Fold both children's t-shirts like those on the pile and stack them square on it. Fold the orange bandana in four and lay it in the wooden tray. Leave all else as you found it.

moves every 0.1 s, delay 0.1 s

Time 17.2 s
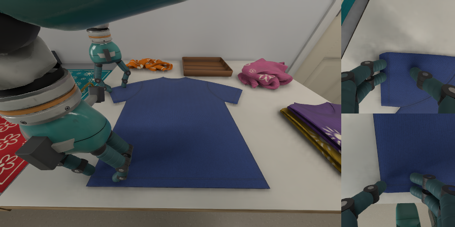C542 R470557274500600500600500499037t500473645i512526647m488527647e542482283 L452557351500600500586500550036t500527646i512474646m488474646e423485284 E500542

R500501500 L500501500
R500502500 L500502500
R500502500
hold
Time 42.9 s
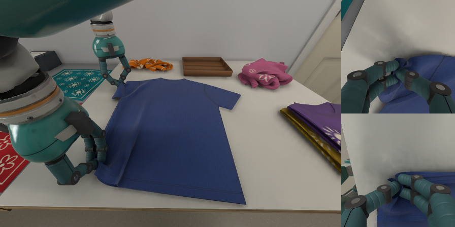C542 R462559279500600505501495600000t500495642i512508644m488507644e533478282 L455554353500600500586500550000t500505642i512493645m488494644e427483285 E500542

R501500500
R501497500
R500493501m500484492
R500491501t500519489
R501492500
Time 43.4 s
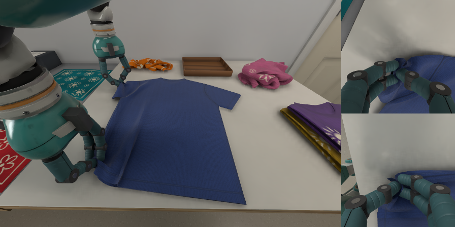C542 R462557279500600505501495600000t500495642i512507644m488507644e533477282 L455554353500600500586500550000t500505642i512493645m488494644e427483285 E500542

R500494499
hold
R500499500
hold
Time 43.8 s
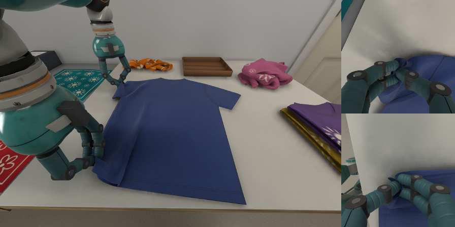C542 R462555279500600505501495600000t500495642i512508644m488507644e533476282 L455554353500600500586500550000t500505642i512493645m488494644e427483285 E500542

hold
R500497500499500501500 L502495500501502501500
R501494500 L504490500502504501500
R502492500499500501500 L505486500502504502500
R502492500499500501500 L506486500502505502500
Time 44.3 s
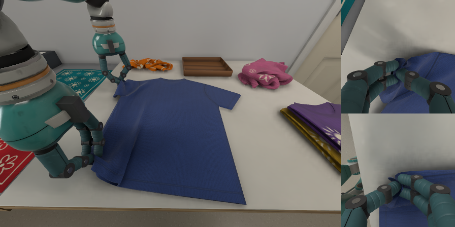C542 R463553279499600504501496600000t500495642i512508644m488507644e534475283 L456551353499600502588500547000t500505642i512493645m488494644e425481285 E500542

R502491500499500501500 L508485500503506502500
R502490500499500502500 L509485500503506502500
R502489500498500502500 L510484500503507503500
R503490500498500502500 L510484500504507503500
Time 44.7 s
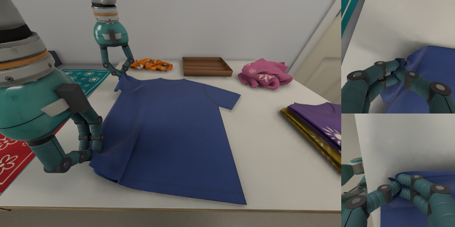C542 R464548279496600501502499600000t500495642i512508644m488507644e538473284 L460543353495600507593502537000t500505642i512493645m488494644e424477285 E500542

R503490500499500503500 L512485500504508504500
R503490500499501504500 L513486500503508504500
R504490500499501504500 L515487501503508504500
R504491500500501504500 L515488501504508504500
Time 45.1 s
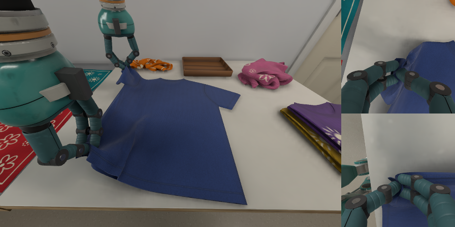C542 R465544279492600500502500600000t500495642i512508644m488507644e542471285 L465537353491599513596505528000t500505642i512493645m488494644e424474286 E500542

R504492499500501504500 L515489500504508504500
R504493499499501504500 L515489500504508504500
R503494500499501504500 L514492500503507504500
R503495499500500503500 L514493500503506504500
